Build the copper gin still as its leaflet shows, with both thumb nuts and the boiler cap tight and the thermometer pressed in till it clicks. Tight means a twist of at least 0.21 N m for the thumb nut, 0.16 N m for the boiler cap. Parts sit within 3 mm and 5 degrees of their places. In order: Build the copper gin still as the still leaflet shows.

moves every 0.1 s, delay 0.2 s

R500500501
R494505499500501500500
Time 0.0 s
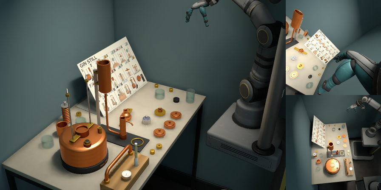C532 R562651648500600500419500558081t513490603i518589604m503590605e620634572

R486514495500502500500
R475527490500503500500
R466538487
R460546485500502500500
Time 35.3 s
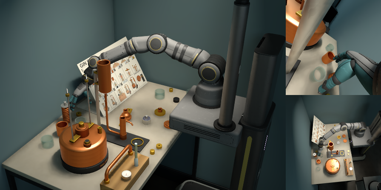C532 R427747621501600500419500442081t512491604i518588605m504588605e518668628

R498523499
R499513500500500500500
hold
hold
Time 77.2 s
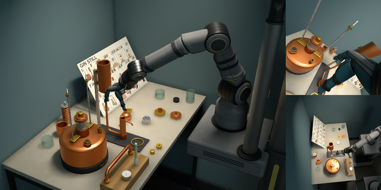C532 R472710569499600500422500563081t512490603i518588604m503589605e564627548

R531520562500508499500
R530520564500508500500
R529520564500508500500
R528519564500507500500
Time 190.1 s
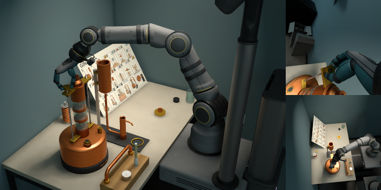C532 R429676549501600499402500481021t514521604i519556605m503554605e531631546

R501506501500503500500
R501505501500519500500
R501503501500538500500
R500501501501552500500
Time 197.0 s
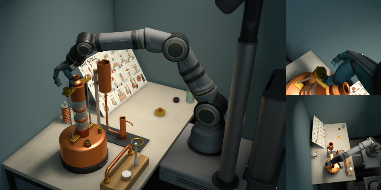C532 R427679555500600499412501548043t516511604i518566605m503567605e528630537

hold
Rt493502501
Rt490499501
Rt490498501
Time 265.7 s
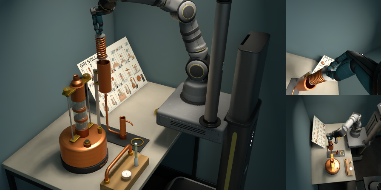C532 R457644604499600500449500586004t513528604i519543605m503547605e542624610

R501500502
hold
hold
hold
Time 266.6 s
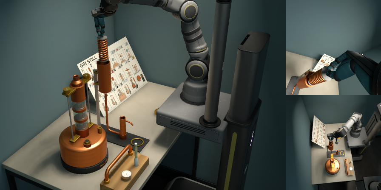C532 R458645604500600500451500587004t514528604i519543606m503546605e543623610

Rt501511497i499495498m500495497
Rt500511497
hold
Rt499511497i498494498
hold
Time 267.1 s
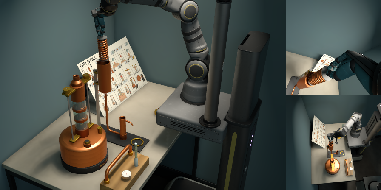C532 R458645604500600500451500587004t514529604i519544606m503546605e543623610

Rt499511497
hold
hold
hold
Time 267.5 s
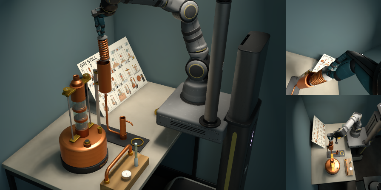C532 R458645604500600500451500587004t512529604i518544606m503547605e543623610

R500500500500500502500
R500501499501500503500
R501502499501500503500
R501503499501500502500
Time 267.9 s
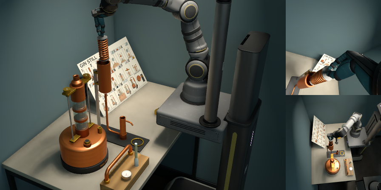C532 R458645604500600500451500587004t512529605i517544606m503547605e543623610

R500504500
R500506501500500501500
R500509501
R500511502
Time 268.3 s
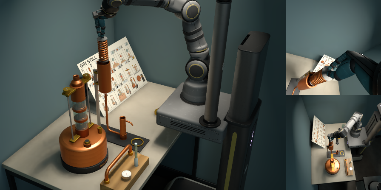C532 R458646603497600501451498587004t512529605i517544606m503547605e545622609

R500514501
R500517501
R501522501
R501526501
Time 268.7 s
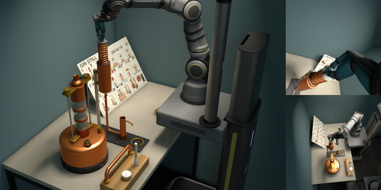C532 R458650603496600501451497587004t512529605i517544606m503547605e547622609

R500532502
R500537501
R500540501
R500540501
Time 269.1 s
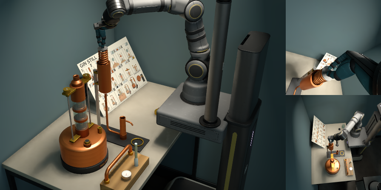C532 R458659603496600501451497587004t512529605i517544606m503547605e549622609

R500535501
R500528501
R500520501
R500514501
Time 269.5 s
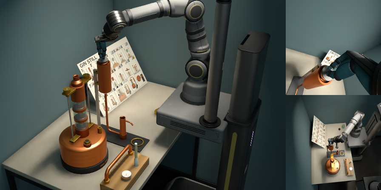C532 R458672603496600501451497587004t512529605i517544606m503547605e549622609

R500509502
R500505502
hold
R500502502t502511497i499495499
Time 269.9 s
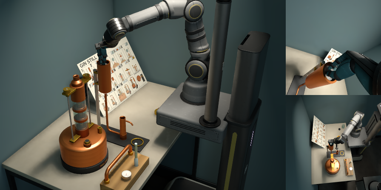C532 R458678603496600501451497587004t512529605i517544606m503547605e548622609

R500502502t503511497
hold
Ri500495498
Rm500498499
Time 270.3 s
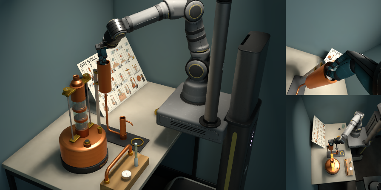C532 R458678603496600501451497587004t512529605i517544606m503546605e548622609

R500501502499500499500t501506498i500498499m500499499
R500499502497500499500t500501500i500501500m500501500
R500498503497501498500t500499500i500502501
R500497503t500499500i500503501m500502500
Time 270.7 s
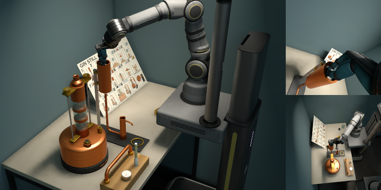C532 R458678603496600501450497587004t513528605i517543606m503545604e548622609

R500495502t500499500i500504501m500504501
R500491502t500498499i500504500m500505500
R500487501t500496499i499511500m500509501
R500483501t500498499i500507499m500505500
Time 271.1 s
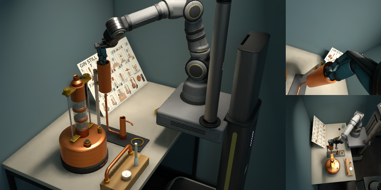C532 R458678603498600499451500587008t513525605i517545606m503547604e548622609

R500484501t500501500i500508499
Rt500502500i501504499m501501500
hold
hold
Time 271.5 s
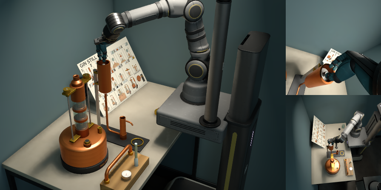C532 R458673603498600498451500587017t513523604i517552606m503554605e548622609

hold
R500493501500493500500t500497500i500503500m500503500
R499487502500487500500t500492500i500508500m500508500
R496485508500482500500t500486500i500513500m500514500
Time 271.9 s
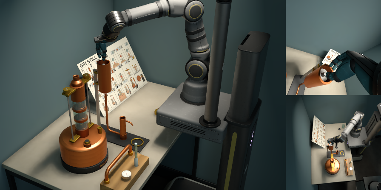C532 R458672603498600498451500587017t513524604i518555605m504554605e549622609

R492487515500480500500t500483500i500516500m500516501
R485492526500478500500t500481500i500518500m500518501
R479497535500477500500t500483500i500518500m500518500
R474503543500477500500t500483499i500516499m500517500
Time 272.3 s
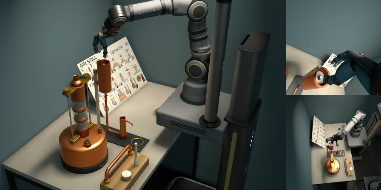C532 R457668606498600498435500576047t513510605i518569606m504569605e552621608

R472508548500477500500t500488498m500512499
R476515549500477501500i500505499
R483523547500476501500
R492533543500476501500t500499500
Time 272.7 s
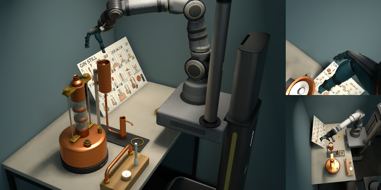C532 R449669620500600498417501556081t513491604i518588605m504588605e551621610

R500542539501476500500
R508550534501477500500
R514556530501477500500
R521559525500477501500
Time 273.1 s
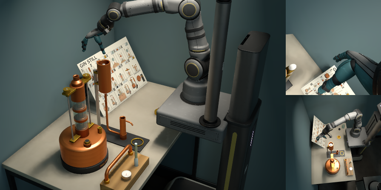C532 R446680633500600498405501531081t513489603i518588605m504590605e548622615

R527560522500477501500e502503523
R533558519500477500500
R538556516501477500500
R543553513501476500500
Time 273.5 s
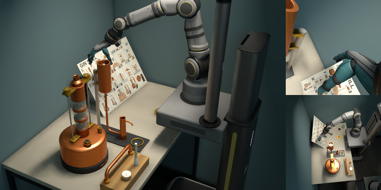C532 R453700641500600498400501505081t513489603i518588605m504590605e548623621

R546551511501476500500
R549547508500475500500
R552544506500475500500
R554542504500475500500
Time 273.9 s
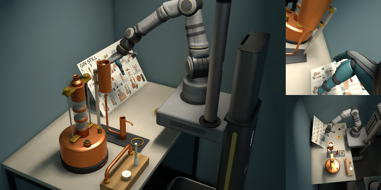C532 R467717645501600499402501479081t513489603i518588605m504590605e551625631

R556541503500476500500
R557539502500476500500
R558538501500476500500
R558538501500476500500
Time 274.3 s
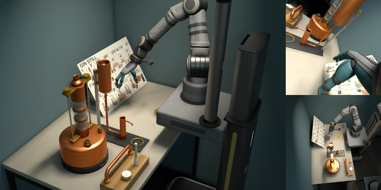C532 R485732646501600499412500453081t513489603i518588605m504590605e558629642

R558540501500476499500
R556541501500477499500
R554543500500478499500
R549544501500480499500
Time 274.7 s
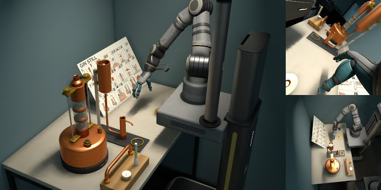C532 R502743646500600499425500433081t513489603i518588605m504590605e566635651

R543543501501483499500
R531537501501488499500
R519528500501492499500
R509518500
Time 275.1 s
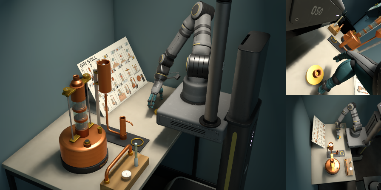C532 R520759646500600499445500417081t513489603i518588605m504590605e570644659

R504511501
hold
hold
hold
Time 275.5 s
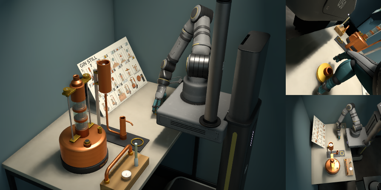C532 R524765646501600500449500414081t513489603i518588605m504590605e570649663

hold
hold
R499500500
R499500499
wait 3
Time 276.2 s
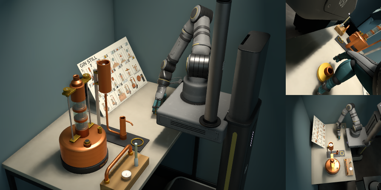C532 R524766646501600500449501414081t513489603i518588605m504590605e570649663

hold
R499511500t500505501i500494500m500494500
R499521499t500511501i500489500m500488500
R499520499t500511501i500488500m500487500
R500512500t500513500i500488500m500487500
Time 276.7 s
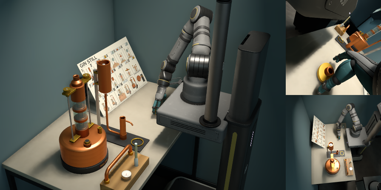C532 R524767646501600500449501414081t513492604i518584605m504587605e570650664

Rt500512500i500488500m500488500
Rt500511500i500494500m500489500
Rt500499500i500501500m500495500
Rt500504500i500498500m500501500
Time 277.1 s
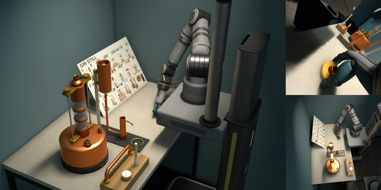C532 R524771646501600500449501414055t513504604i518571605m504573605e569654667

Rt500509500i500495500m500500499
Rt500514500i500492500m500498500
hold
Ri499492500m500496500
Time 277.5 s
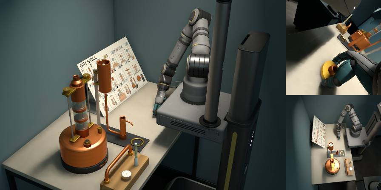C532 R524771646501600500449501414053t513505604i518571605m504571605e569654667

R499493500
R499480500
R499462500
R500445500
R498435500
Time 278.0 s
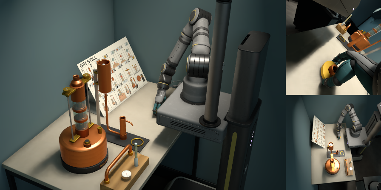C532 R523769646501600500449501414053t513506605i518571606m503571605e569653666

R493431499499499500500
R485431497499498500500
R476434496499496500500
R468437494499495500500
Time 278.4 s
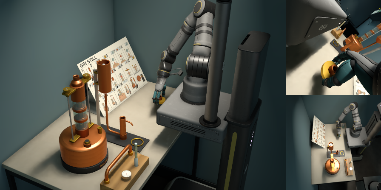C532 R523753646501600501449501414053t513506605i517571606m503571605e572637652

R461440494499495500500
R456442493499495500500
R452444493499494500500
R449445492499493501500
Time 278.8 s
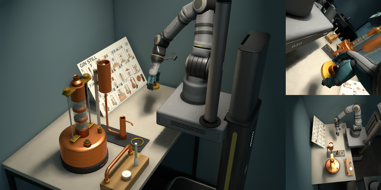C532 R514729645501600500453501412053t513506605i517571606m503571605e567626637

R447447492499493501500
R447448492500493501500
R447449491500494500500
R448449490500495500500
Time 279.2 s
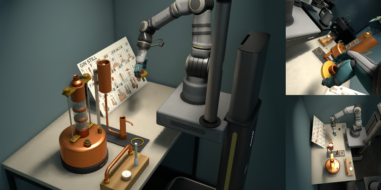C532 R498710642501600500459501409053t513506605i517571606m503571605e562624632

R449449488499496500500
R450449485
R452449481
R458450476500503501500
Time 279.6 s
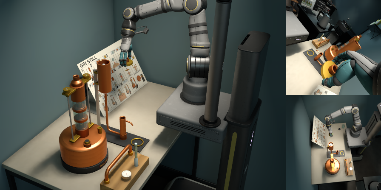C532 R483696640502600501465501406053t513506605i517571606m503571605e556627637

R466453470500507501500
R475459461500510501500
R481466452500511501500
R486476445500510501500
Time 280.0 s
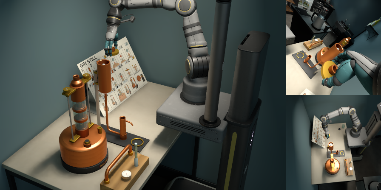C532 R467679633502600500465501406053t513506605i517571606m503571605e547629639

R491488440500507501500
R495499446
R498506459499502500500
R499509475
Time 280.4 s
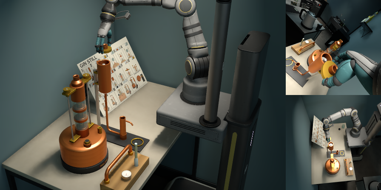C532 R460668615501600501454501411053t513506605i517571606m503571605e546626631

R499508487
R500505494
hold
R500500500
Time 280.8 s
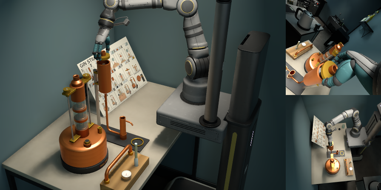C532 R459670604501600500452501412053t513506605i517571606m503571605e547624627

hold
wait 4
R501500502
hold
hold
